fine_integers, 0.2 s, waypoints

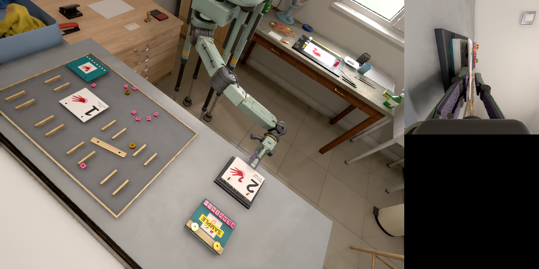R 636 617 838, 99 -3 -15, 15 0 99, 13. Base. Camera 1180 486 1554, -58 -14 -80, -56 79 26
63648,61678,83771,13292,12955,11094,1299,0,0,0

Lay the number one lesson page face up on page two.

62649,61638,84371,13450,13085,11011,2004,-1,-1,1
